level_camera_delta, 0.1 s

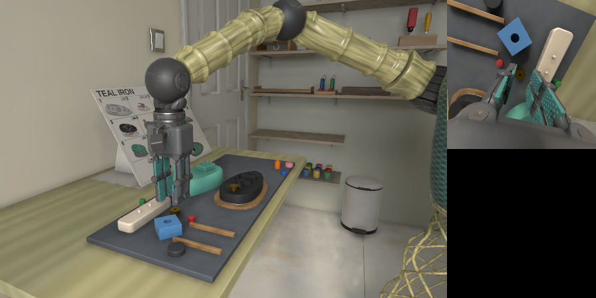R -110 239 560, -1 100 0, -91 -1 42, 29. Camera 306, 0 25 97, 100 0 0

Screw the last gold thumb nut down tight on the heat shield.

R503506501500500499500
